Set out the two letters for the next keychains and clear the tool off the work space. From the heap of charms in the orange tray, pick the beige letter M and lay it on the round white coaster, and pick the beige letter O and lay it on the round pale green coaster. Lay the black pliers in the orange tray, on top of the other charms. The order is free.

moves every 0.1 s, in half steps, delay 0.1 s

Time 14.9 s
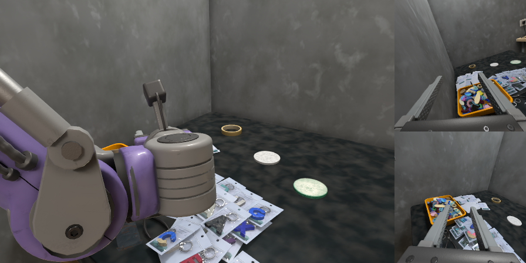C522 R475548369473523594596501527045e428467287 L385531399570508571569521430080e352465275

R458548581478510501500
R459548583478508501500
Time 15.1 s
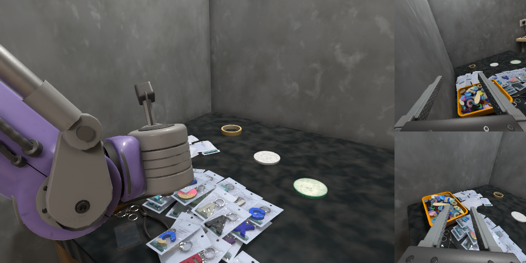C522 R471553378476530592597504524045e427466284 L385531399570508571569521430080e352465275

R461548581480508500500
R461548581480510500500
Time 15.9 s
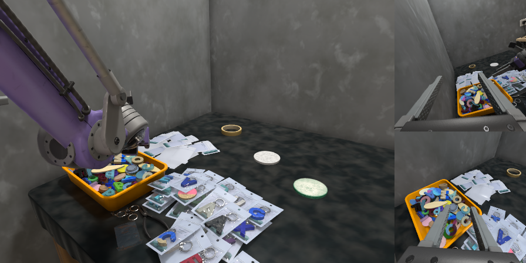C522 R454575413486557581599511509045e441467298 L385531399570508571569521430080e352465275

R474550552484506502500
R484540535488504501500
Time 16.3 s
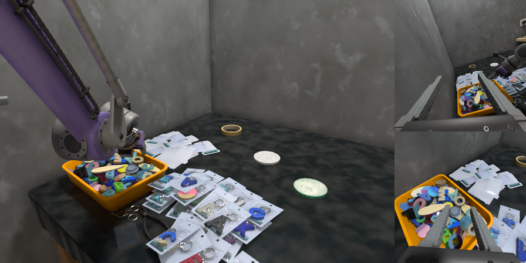C522 R449585423489565575599512504045e442472312 L385531399570508571569521430080e352465275

hold
hold
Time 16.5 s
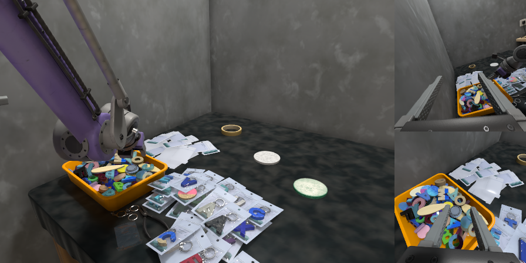C522 R449586424489565575599512504045e443473314 L385531399570508571569521430080e352465275

R500502503
R498514514504500499500
R494528529506500498500
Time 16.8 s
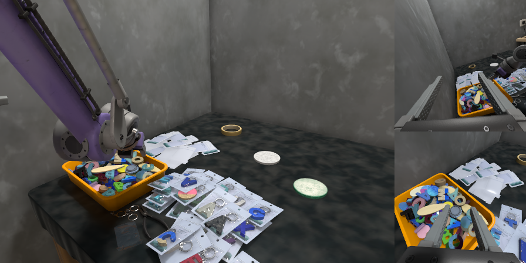C522 R449586424489565575599512504045e443473314 L385531399570508571569521430080e352465275

R491540544508500497500
R492544553510500497500
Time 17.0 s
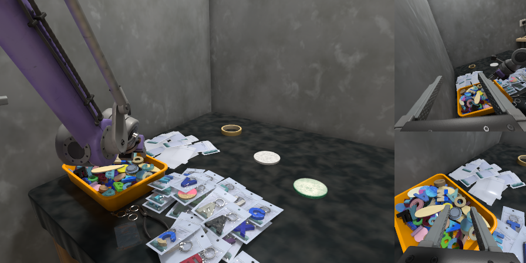C522 R448589427489563577599512504045e443475319 L385531399570508571569521430080e352465275

R493538545
R494526532
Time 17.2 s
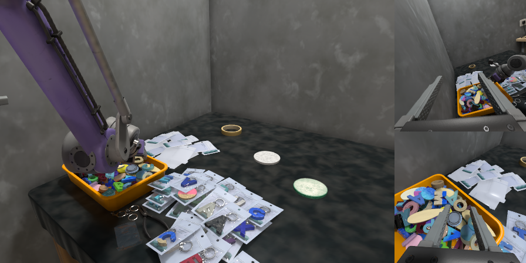C522 R448592431490561578599511504045e444480327 L385531399570508571569521430080e352465275

R497516520
R498508511
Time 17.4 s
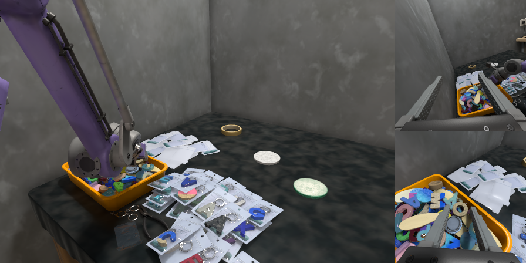C522 R447597436490560579599510505045e444483331 L385531399570508571569521430080e352465275

R499504506
hold
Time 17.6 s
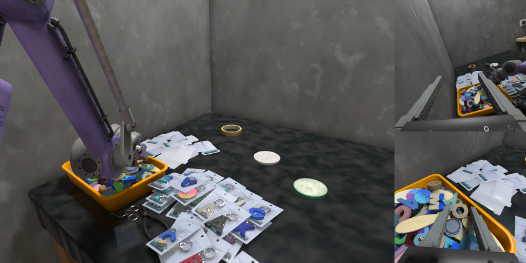C522 R447598437490560579599510505045e444484333 L385531399570508571569521430080e352465275

hold
R500500500500500500495
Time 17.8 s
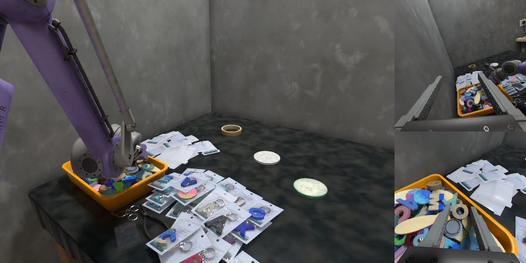C522 R447598438490560579599510505045e444484333 L385531399570508571569521430080e352465275

hold
R500500500500500500495
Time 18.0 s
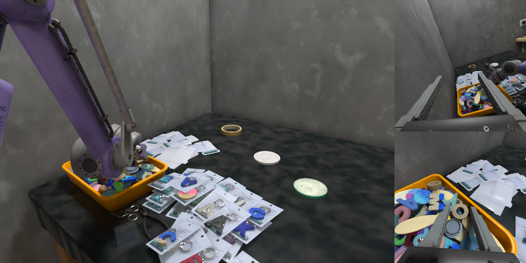C522 R447598438490560579599510505042e444484333 L385531399570508571569521430080e352465275

R500500500500500500495
R500500500500500500495
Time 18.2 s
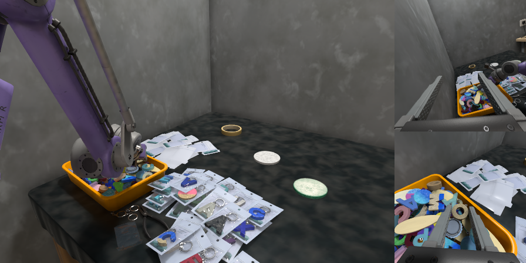C522 R447598438490560579599510505038e444484333 L385531399570508571569521430080e352465275

hold
R500498500500500500495
R502490499
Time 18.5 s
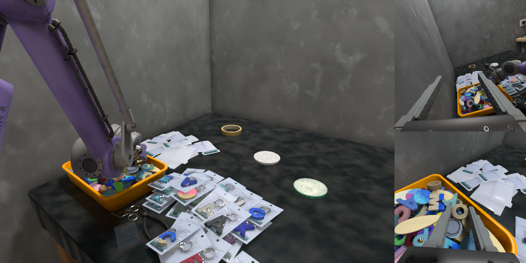C522 R447598438490560579599510505037e444484333 L385531399570508571569521430080e352465275

R502478499
R502462499
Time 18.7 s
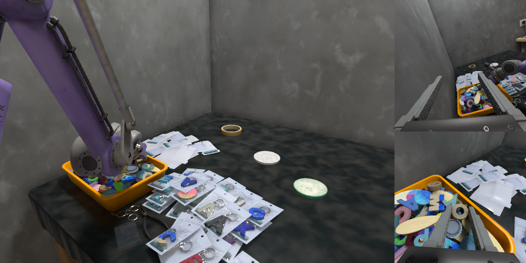C522 R447596438490560579599510505037e444483332 L385531399570508571569521430080e352465275

R502452499
R499454498
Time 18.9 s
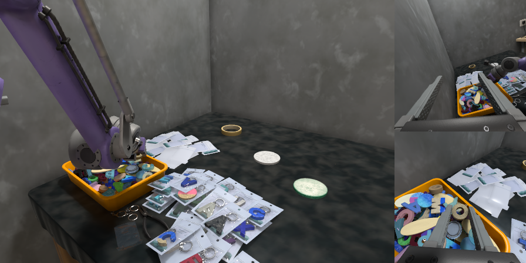C522 R447592438490560579599510505037e444481329 L385531399570508571569521430080e352465275

R500462500
R500478500
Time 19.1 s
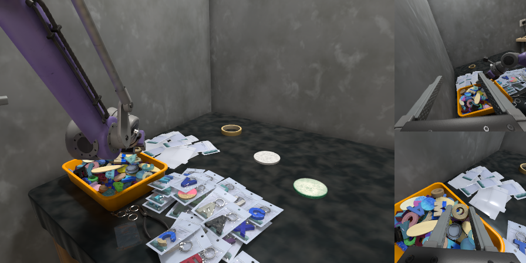C522 R447587437490560579599510505037e443478325 L385531399570508571569521430080e352465275

hold
hold
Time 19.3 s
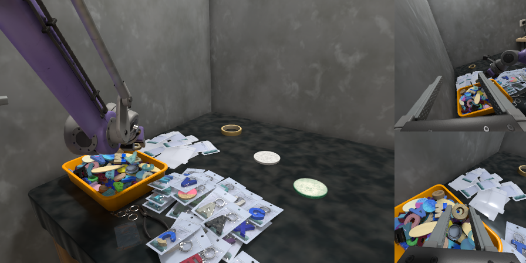C522 R447585437490560579599510505037e443477322 L385531399570508571569521430080e352465275

hold
R522498496500504500500
R547494490499506498500
